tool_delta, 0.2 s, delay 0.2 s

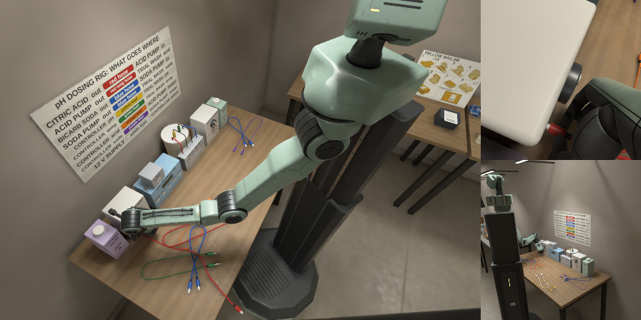R -394 1076 434, -40 88 -25, 45 42 79, 2, tips 23 40 129, 24 69 130, 8 53 77, -14 51 68. Base. Camera 1976, 2 78 62, 100 -3 0

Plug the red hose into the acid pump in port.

R507498501501506500498t503521489i504481488m500501500r500500500 B500500500
